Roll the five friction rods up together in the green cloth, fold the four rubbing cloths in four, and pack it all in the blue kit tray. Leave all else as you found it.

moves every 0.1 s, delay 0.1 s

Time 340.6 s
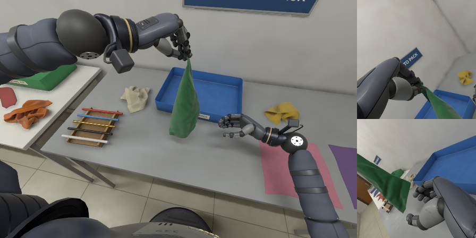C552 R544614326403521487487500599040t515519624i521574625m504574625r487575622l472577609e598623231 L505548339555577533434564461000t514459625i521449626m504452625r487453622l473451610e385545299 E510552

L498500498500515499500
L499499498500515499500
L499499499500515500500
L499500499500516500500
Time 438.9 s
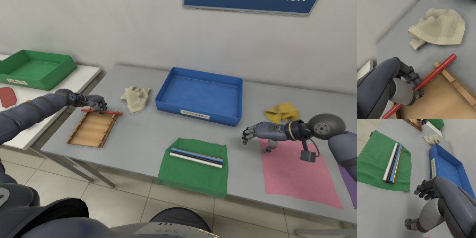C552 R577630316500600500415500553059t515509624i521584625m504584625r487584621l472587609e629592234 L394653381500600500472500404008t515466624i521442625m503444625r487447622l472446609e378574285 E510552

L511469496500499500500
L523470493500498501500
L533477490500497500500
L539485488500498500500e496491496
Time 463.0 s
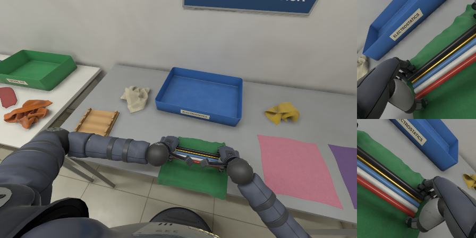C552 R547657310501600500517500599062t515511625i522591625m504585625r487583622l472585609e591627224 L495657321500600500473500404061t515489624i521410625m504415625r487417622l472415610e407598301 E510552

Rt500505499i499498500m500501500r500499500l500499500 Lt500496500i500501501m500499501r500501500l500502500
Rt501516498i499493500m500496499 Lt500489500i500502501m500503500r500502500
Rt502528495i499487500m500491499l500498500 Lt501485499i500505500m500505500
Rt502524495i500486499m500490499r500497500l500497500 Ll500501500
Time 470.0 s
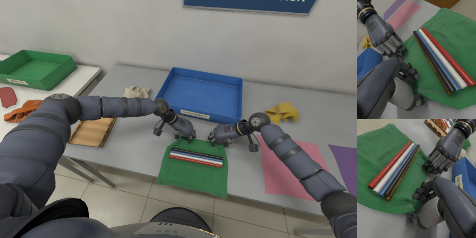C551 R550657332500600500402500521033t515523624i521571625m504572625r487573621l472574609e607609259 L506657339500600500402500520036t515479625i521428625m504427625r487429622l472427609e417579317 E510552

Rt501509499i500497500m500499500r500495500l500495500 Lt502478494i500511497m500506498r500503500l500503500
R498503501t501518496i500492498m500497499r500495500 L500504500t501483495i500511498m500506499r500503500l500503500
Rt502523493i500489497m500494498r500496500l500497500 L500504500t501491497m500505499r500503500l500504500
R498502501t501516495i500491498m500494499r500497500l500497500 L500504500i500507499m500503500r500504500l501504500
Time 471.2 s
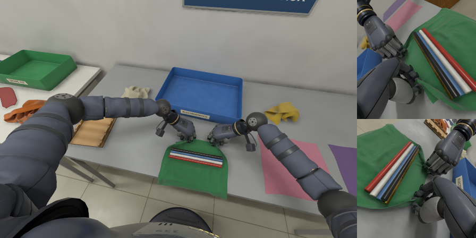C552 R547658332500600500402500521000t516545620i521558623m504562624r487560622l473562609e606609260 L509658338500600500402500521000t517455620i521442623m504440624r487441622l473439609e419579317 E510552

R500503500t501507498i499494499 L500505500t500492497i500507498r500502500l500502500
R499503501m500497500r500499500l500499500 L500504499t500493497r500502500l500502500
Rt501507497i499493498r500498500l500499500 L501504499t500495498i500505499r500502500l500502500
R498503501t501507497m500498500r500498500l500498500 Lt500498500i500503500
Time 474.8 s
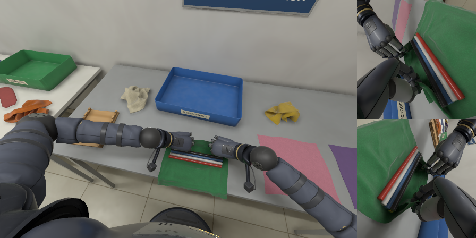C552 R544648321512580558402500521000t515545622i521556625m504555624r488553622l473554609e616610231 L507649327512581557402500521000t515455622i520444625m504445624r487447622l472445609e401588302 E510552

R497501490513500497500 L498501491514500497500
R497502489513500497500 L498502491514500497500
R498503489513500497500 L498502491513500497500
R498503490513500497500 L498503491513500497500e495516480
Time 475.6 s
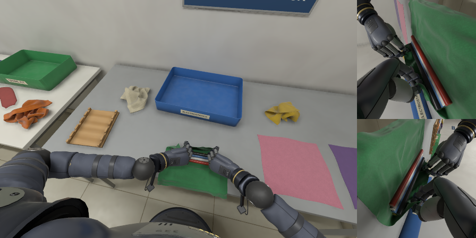C552 R543649313518551584402500521000t515545622i521556625m504555624r488553622l473554609e607615207 L505650320518551584402500521000t515455622i521444625m504445624r487447622l472445609e396605283 E510552

R498506494509500498500 L499505495509500498500
R499504496506500499500 L500503497506500499500
R500502499 L500502499503500500500
hold
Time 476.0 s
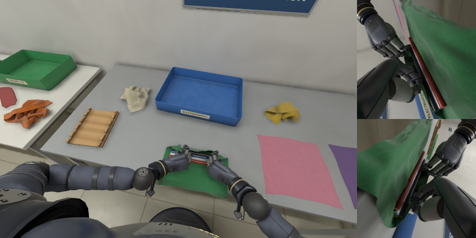C552 R542651311519542589402500521000t515545622i521556625m504555624r488553622l473554609e602617200 L505651319519543588402500521000t515455622i521444625m504445624r487447622l472445609e396608277 E510552

hold
hold
hold
hold
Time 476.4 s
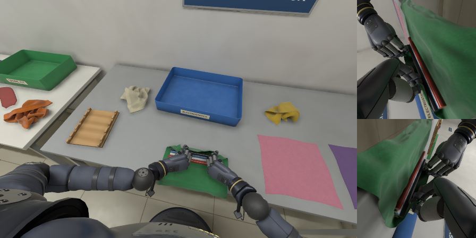C552 R542651311519542589402500521000t515545622i521556625m504555624r488553622l473554609e602617200 L505652319519543588402500521000t515455622i521444625m504445624r487447622l472445609e396608277 E510552

hold
hold
R500501498502500499500 L500500499502500499500
R500501497504500498500 L499500497505500499500
R499501496507500498500 L499501496507500498500
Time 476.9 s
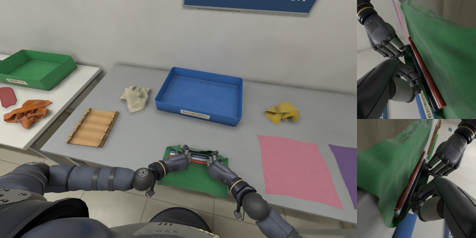C552 R542651311519540590402500521000t515545622i521556625m504555624r488553622l473554609e601617198 L505651319519541589402500521000t515455622i521444625m504445624r487447622l472445609e395609275 E510552

R499502495508500499500 L499501496508500498500
R499502495508500499500 L499501496508500498500
R499502495508500498500 L499501496509500498500
R499502496509500498500 L499502496509500498500
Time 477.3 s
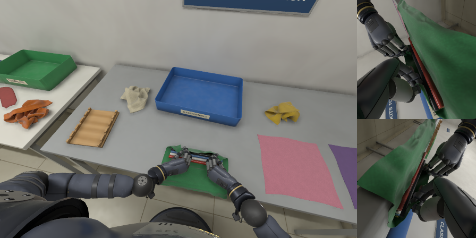C552 R542651309520529594402500521000t515545622i521556625m504555624r488553622l473554609e593618191 L505651318520529594402500521000t515455622i521444625m504445624r487447622l472445609e396612269 E510552

R499502495508500498500 L499501496508500498500
R499501496506500498500 L499501496506500498500
R500501498504500499500 L500501497504501499500
R500501499 L500501499502500500500
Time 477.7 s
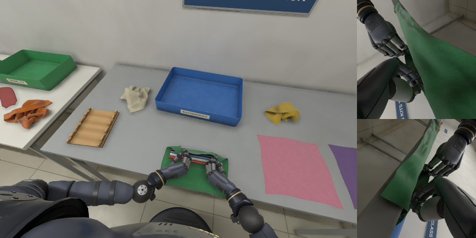C552 R542651307520518596402500521000t515545622i521556625m504555624r488553622l473554609e587619187 L504651316521518596402501521000t515455622i521444625m504445624r487447622l472445609e396613266 E510552

L500500500501500500500
hold
hold
hold
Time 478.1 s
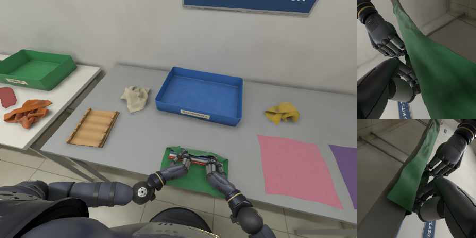C552 R542652307520518596402500521000t515545622i521556625m504555624r488553622l473554609e587619187 L504652316521517596402500521000t515455622i521444625m504445624r487447622l472445609e396614266 E510552

hold
R500499500501501500500t501504498i499495498m500501500r500502500l500502500
Rt500494501i499501500m500504501r500506500l500506500
R500500499t500488502i500504500m500506501r500508500l500507500
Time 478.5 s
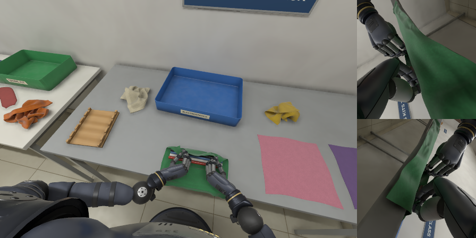C552 R541651307521517596402500521000t515545622i521556625m504556624r488554622l473556609e585619186 L504652316521517596402500521000t515455622i521444625m504445624r487447622l472445609e396613266 E510552

R500500499t500483503i500510501m500509501r500509500l500510500
R500500499i500508501r500508500l500508500
Rt500494500
Rt500499500
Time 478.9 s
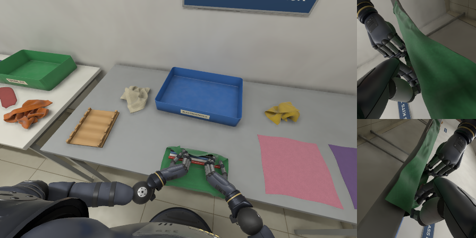C552 R541651307521517596402500521021t515529624i521565626m504565625r487565621l472567609e585619186 L504652316521517596402500521000t515455622i521444625m504445624r487447622l472445609e396613266 E510552

hold
hold
hold
R499499497498500500500
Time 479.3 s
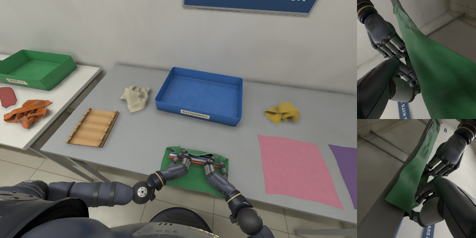C552 R541651307521517596402500521022t515528624i521565626m504565625r487566622l472568609e585619186 L504652316521517596402500521000t515455622i521444625m504445624r487447622l472445609e396613266 E510552

R499498493497500500500t500499500i500501500l500501500
R499498489496500501500
R499497488494500501500m500501500r500501500
R499495488492500502500
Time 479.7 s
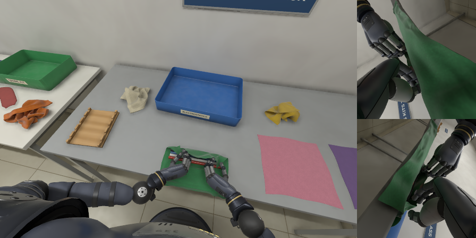C552 R541651303521522595402500521023t515528624i521566626m504565625r487566622l472568609e589616184 L504652316521517596402500521000t515455622i521443625m504445624r487447622l472445609e396613266 E510552

R500494488490501503500
R501492490488503503500
R502490492486504504500
R503488493485504504500
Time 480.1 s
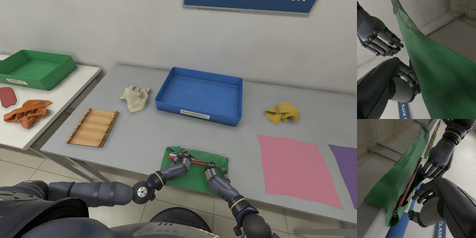C552 R541648299522538590403500524023t515528624i521566626m504566625r487567622l472568609e596613184 L504652316521517596402500521000t515455622i521443625m504445624r487447622l472445609e396613266 E510552

R504488495485504504500
R504490497488503503500
R503493499493502502500
R501497500497501501500
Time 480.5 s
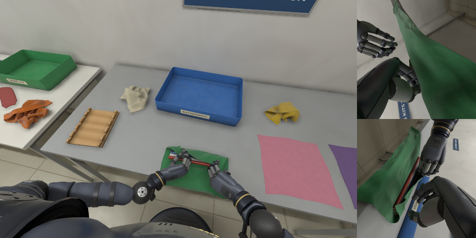C552 R543645296524556579404500529023t515528624i521566626m504566625r487567622l472568609e602611189 L504652316521517596402500521000t515455622i521443625m504445624r487447622l472445609e396613266 E510552

R500499500
hold
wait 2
Lt501496498i500505498m500499500r500498500l500498500
L500500499t500505501i500499500m500496501r500494500l500494500
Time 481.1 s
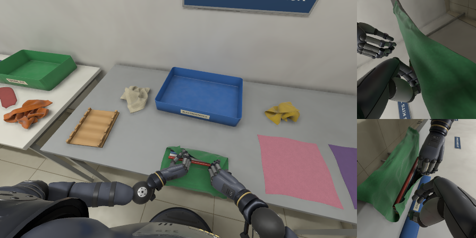C552 R543644296524557578404500529023t515528624i521566626m504566625r487567622l472568609e602611189 L504652316521517596402500521000t515455622i521443625m504445624r487447622l472445609e396613266 E510552

Lt500512502i500496500m500494501r500492500l500493500
Lt500517502i500491500m500491501r500491500l500491500
L500499499500499501500t500512502i500492501r500492500l500492500
Lr500495500
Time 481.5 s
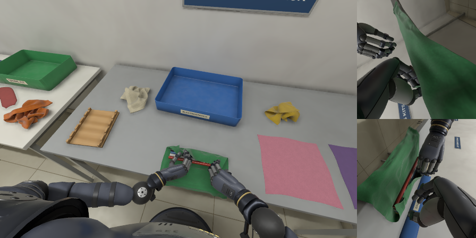C552 R543644296524557578404500529023t515528624i521566626m504566625r487567622l472568609e602611189 L504652316521517596402500521017t515469624i521437625m504437625r487437622l472436609e396614266 E510552

hold
hold
L499500497498500500500
L498499494497500500500
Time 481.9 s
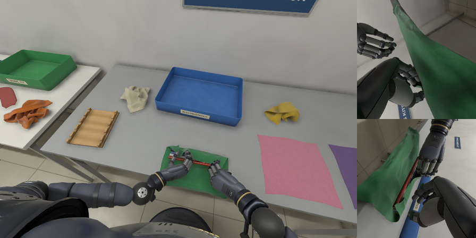C552 R543644296524557578404500529023t515528624i521566626m504566625r487567622l472568609e602611189 L504651315520518596402499521023t515472625i521434626m504434625r487434622l472432609e396614265 E510552

L496498491496500500500
L495497489494500501500t500501499m500499500r500499500l500499500
L495496489493500501500
L495495490492500501500t500501500i500499500
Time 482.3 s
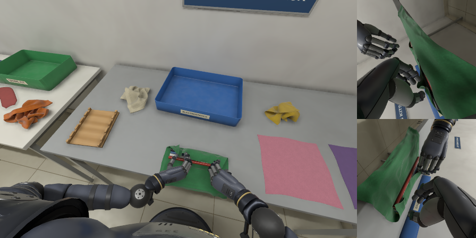C552 R543644296524557578404500529023t515528624i521566626m504566625r487567622l472568609e602611189 L503651311520525595402500521023t515472624i521434626m504434625r487433622l472431609e393612264 E510552

L493494490491499502500
L492493491491498502500
L492493492491497502500
L492493494491497502500
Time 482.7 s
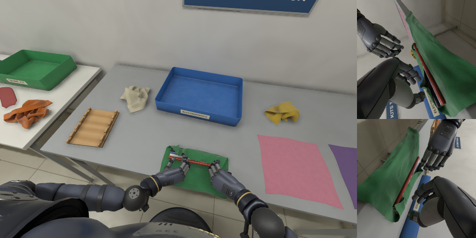C552 R543644296524557578404500529023t515528624i521566626m504566625r487567622l472568609e602611189 L499649307517538591402501518025t515473624i521433626m504433625r487433622l472431609e390608265 E510552

L492492495491498501500
L491491496491498501500
L491491498491498502500
L491491500492498502500
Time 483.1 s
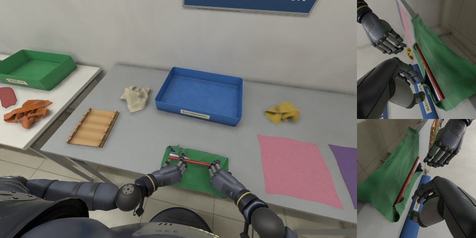C552 R543644296524557578404500529023t515528624i521566626m504566625r487567622l472568609e602611189 L495645304513550585401501515025t515473624i521433626m504433625r487433622l472431609e387604268 E510552

L493493501494498501500
L496495501496499500500
L498498500498499500500
L499499500
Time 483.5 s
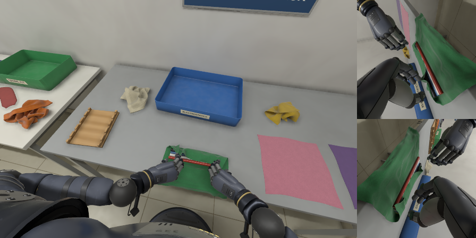C552 R543644296524557578404500529023t515528624i521566626m504566625r487567622l472568609e602611189 L493643304511557581401501513025t515473624i521433626m504433625r487433622l472431609e385601270 E510552

hold
hold
R503499496498501504500t500499500i500501500l500501500 L496500499497500497500
R507499492497501509500t500498500i500502500m500502500r500501500l500502500 L491500497494499493500t500501500i500499500m500499500r500499500l500499500
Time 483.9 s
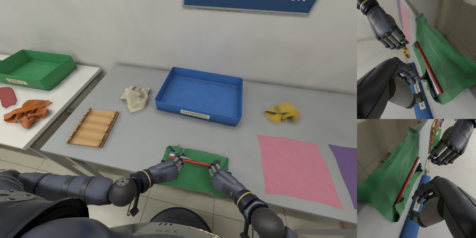C552 R544644295523559578405498530024t515528624i521566626m504566625r487567622l472569609e603610188 L492643304511559580401503512025t515473624i521433626m504433625r487433622l472431609e384600269 E510552

R511499488497502514500 L486499495491497489500
R512500485496503516500t500498500i500502500m500502500r500502500l500502500 L484499494490497487500t500502500i500498500m500498500r500498500l500498500
R512499484495503517500 L483499494489497486500
R512499485495503518500t500498500i500502500m500502500r500502500l500502500 L484500494489497486500t500502500i500498500m500498500r500498500l500498500
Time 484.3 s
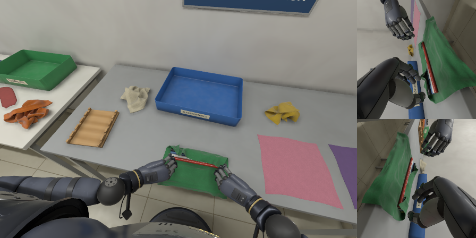C552 R548644289511567573408479534028t515525624i521569626m504569625r487569622l472571609e610600184 L486643302520567572403522506028t515475624i521432626m504432625r487431622l472429609e376591262 E510552

R512500485496503518500m500501500 L484500494489497486500e487481483
R511500485496503517500t500498500m500502500r500502500l500502500 L485501493488497486500t500502500i500498500m500498500r500498500l500498500
R510499486496503517500m500501500 L486501492488497486500
R509499487495503517500t501498500i500502500m500502500r500502500l500502500 L486501492489497487500t500502500i500498500m500498500r500498500l500498500
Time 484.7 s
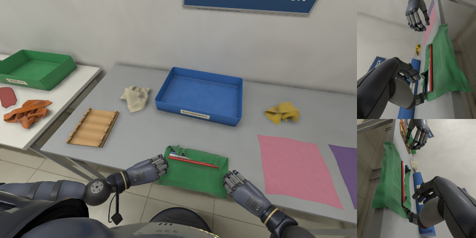C552 R552644283495573568419458540032t514523624i521570626m504571625r487571622l472573609e617588181 L480643298532573561409542497032t515477624i521429626m504429625r487429622l472427609e371584254 E510552

R508500486495503517500 L486502493489497487500
R507501486496503517500t500498500i500502500m500502500r500502500l500502500 L487502493489497486500t500502500i500498500m500498500r500498500l500498500
R507502487499502517500 L487503492491498484500
R506505486502500517500t500498500i500502500m500502500r500502500l500502500 L488505491494500482500t500502500i500498500m500498500r500498500l500498500
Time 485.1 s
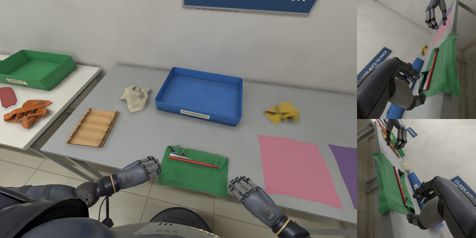C552 R555644277478573565434440545036t515521624i521572626m504573625r487573622l472575609e621581181 L474645294545573551420559486036t514479624i521427626m504427625r487427622l472425609e369578253 E510552

R506509486504499517500t500498500e509497512 L489509490496501481500
R506512486505499517500t500497500i500502500m500502500r500502500l500502500 L489512489497501482500t501503500i500498500m500498500r500498500l500497500
R505515486505499518500t500498500 L489515489497501482500
R504517486505499518500t500498500i500502500m500502500r500502500l500502500 L490517489497502481500t500503500i500498500m500498500r500498500l500498500
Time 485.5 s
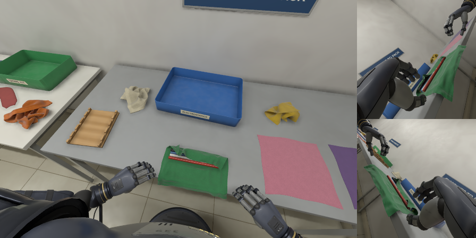C552 R557649270460560569451422540041t515519624i521575626m504575625r487575622l472577609e623583185 L470649290564560547439578484041t515481624i521425626m504425625r487425622l472422609e370582254 E510552

R503519486505499517500 L490519488497502481500
R502520487505499517500t500498500i500502500m500502500r500502500l500502500 L491520489497501483500m500498500r500498500l500499500e513527501
R501517490504499514500m500501500 L493516491497500487500m500499500e512523504
R501511494502499509500 L496511495498500491500e509516503
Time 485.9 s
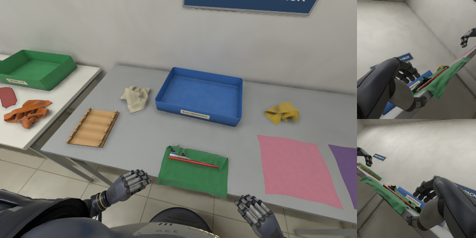C552 R557656265446544572472410533044t515517624i521577626m504577625r487577622l472579609e617594186 L466656285579544543460590482044t515483624i521424626m504423625r487423622l472421609e375593254 E510552

R500505497501500504500 L498506498499500495500
R500502499500500501500
hold
hold
R499502501 L502502501t500501500i500498500m500499500r500499500l501498500
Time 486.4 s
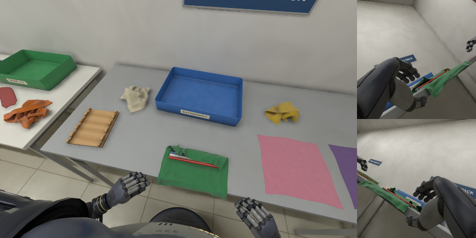C552 R557657264444541572475409533045t515517624i521577626m504577625r487577622l472579609e615596186 L466658284581541543464591481044t515483624i521424626m504423625r487422622l472421609e377595254 E510552

R499505503501500500500t500499500m500501500r500501500l500501500 L504506502t500503500i500497500m500497500r500497500l501497500e504505504
R498507504 L506509502e507509507
R497507506501500501500t500499500i500501500m500501500r500501500 L507509503501501499500t500503500i500497500m500497500r500497500l500497500e509511506
R496508506 L508509504t500503500m500498500e509511505
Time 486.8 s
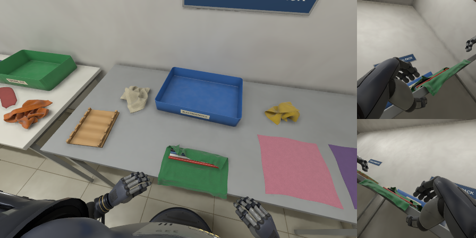C552 R557660265444540572475408532046t515516624i521577626m504578625r487578622l472580609e613600187 L468660285581540543464591481050t515485624i521421626m504420625r487420622l473418609e379598256 E510552

R495507507t500499500i500502500m500501500r500501500l501501500 L509509504501500499500t500503500i500497500m500497500r500497500l500497500e509511506
R495507507501500500500 L510508504t500503500i500497500m500497500l500497500e509511506
R495505508l500501500 L511506504500500499500t500503500i500497500m500497500r500497500l500497500e509509506
R494503508501500501500 L512504504e508508507
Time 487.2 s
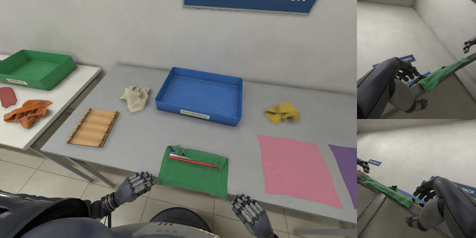C552 R554663269443539573476408530048t514515624i521579626m504579625r487579622l473581609e611604189 L472664287582539543466592482057t515489624i521417626m504417625r487417622l473414609e383603259 E510552

R493501509 L512502505e507506507
R492500509 L512501505e506505507
R492500509 L512500505e506504508
R492500509 L512500504e506504508
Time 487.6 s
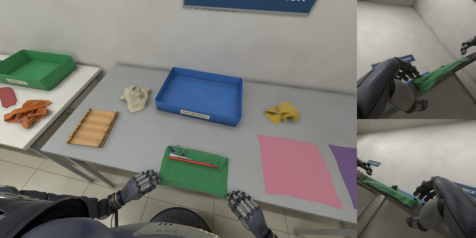C552 R551663272443538573477407530048t514515624i521579626m504579625r487579622l472581609e609607191 L477665289582538543466592482059t515490624i521416626m504416625r487415622l473413609e386605262 E510552

R491499509i500499500 L513499505e506504507
R491499509 L513500505e506505507
R491499509 L512500504e506504507
R493500507 L509500503e505503507
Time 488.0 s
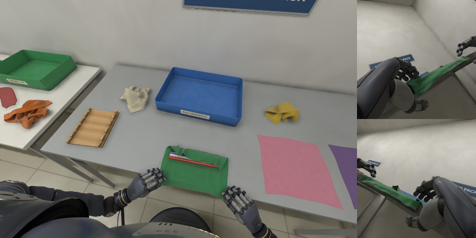C552 R547663276443538573477407530048t514515624i521578626m504579625r487579622l472581609e607609192 L483665291582538543466592482059t515490624i521416626m504416625r487415622l473413609e389607265 E510552

R496500505 L506499502e504502506
R498500502
hold
hold
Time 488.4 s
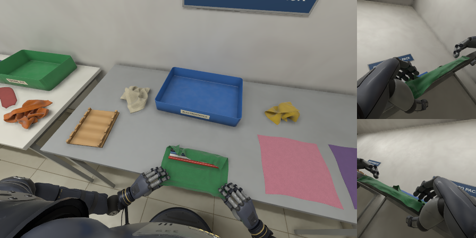C552 R546663278443538573477407530048t514515624i521578626m504579625r487579622l472581609e606610193 L485665292582538543466592482059t515490624i521416626m504416625r487415622l473413609e389607266 E510552

L500500500
Rt501500500i500499500r500498500l500497500 Lt500498500i500502500m500503500r500503500l500503500
R501499500t501505499i500496499m500498499 L500499500t501495500i500501500m500501500
R501498499t500503500m500496500r500497500l500497500 L499498499501500499500t500496500i500502500m500503500r500503500
R501497499t500503500m500499500r500497500l500497500 L498497498t500498500m500501500r500503500l500503500
Rt500507500i500496500m500498500r500495500l500496500 L499497498t500493499i500504499m500503499r500505500l500505500
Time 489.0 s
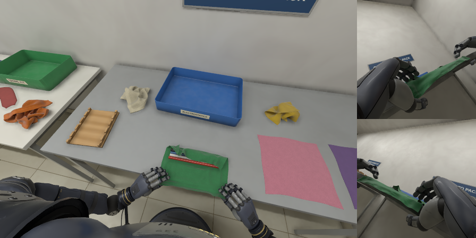C552 R546663278443538573477407530042t515518624i521575625m504576625r487576622l472578609e607609192 L485664291582537543467593483053t515487624i521418626m504418625r487418622l473416609e389607266 E510552

R500498499t500500501i500501500m500499500 L499498499t500496500i500505500m500505500r500505500
R500498499t500504500i500498500m500497500r500496500l500496500 L499498499t500496500i500505500r500505500l500504500
R501498499t500502500i500498500m500497500r500497500 L498497498t500497500i500505500m500504500r500504500l500504500
R501498498t500505500i500496500m500495500r500496500l500496500 L498497498t500497500i500506500m500505500r500505500l500504500
